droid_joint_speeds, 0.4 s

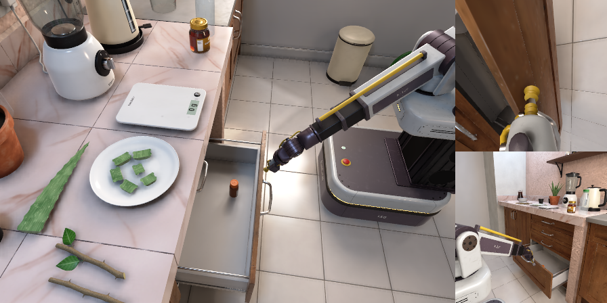R joints -28 60 68 76 -23 -36 -46, 619 252 372, 48 0 -88, -88 0 -48, 40. Torso joints 357. Camera 695 1049 1424, 8 -64 -77, -99 -14 2

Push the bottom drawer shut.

[0.10, 0.07, 0.051, 0.051, -0.05, 0.08, -0.06, 0.00, 0.000]
